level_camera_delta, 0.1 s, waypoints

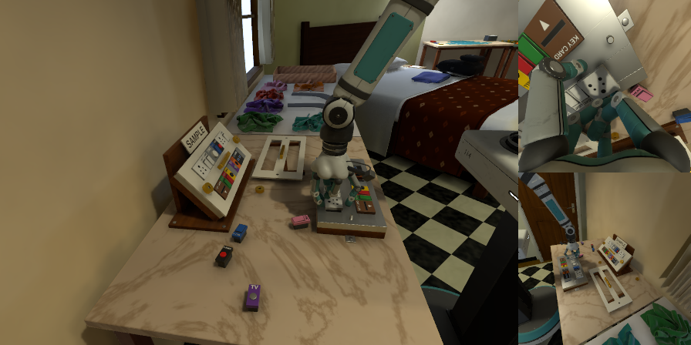R 170 451 600, -2 100 -1, -99 -2 17, 44, tips 0 -54 148, -20 7 90, 10 15 148, -10 16 148, 14 4 117. Base. Camera 1294, -2 51 86, 100 5 0

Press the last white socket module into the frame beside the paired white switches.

R499495500499500496504t500493499i500499502m501500500r499500500l503502496 B499500500
